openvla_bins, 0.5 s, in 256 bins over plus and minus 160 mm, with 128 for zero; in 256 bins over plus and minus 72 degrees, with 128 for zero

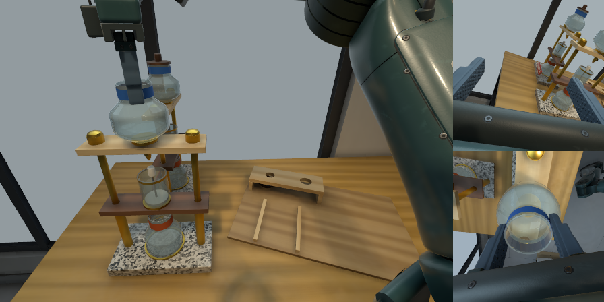R -146 -96 353, -1 88 48, 37 45 -81, 54. L -417 120 186, 8 -41 91, 98 -11 -14, 110. Base. Head -28 29. Camera 463, 0 -88 -48

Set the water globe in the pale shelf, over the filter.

128 131 129 128 128 128 152 128 128 128 128 128 128 255 128 128 128 128 128
